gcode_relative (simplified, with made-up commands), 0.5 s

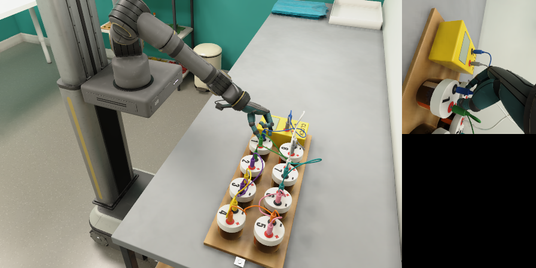R 578 -74 100, 47 -46 -75, 71 71 1, 13, tips 13 21 105, 13 58 105, 5 36 63. Base. Camera 691 -860 730, -30 71 -63, 92 38 -1

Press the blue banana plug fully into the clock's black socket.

G91 G1 X-17.0 Y16.2 Z31.1 A0.0 B0.0 C0.0 S12.6
M100 (thumb) -0.2 1.4 0.6
M100 (middle) 0.6 -0.3 -2.6
